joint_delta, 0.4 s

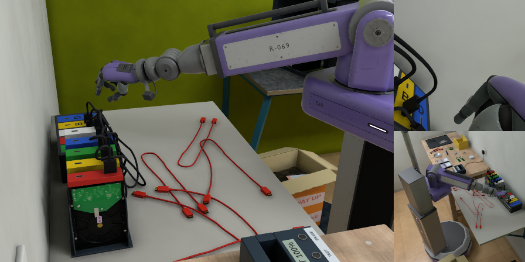R joints 54 73 13 -8 -3 -14, 441 -545 146, 13 -58 -80, 72 -50 48, 7, tips 15 29 122, 15 66 123, 6 36 87, -9 31 78, -18 32 70. Torso joints 705. Base. Camera 912 567 604, -52 -74 -43, -82 57 2

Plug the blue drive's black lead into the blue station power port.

R509461499347613641494t500505499i500494499m500500499r500500499l500500500 B500500500
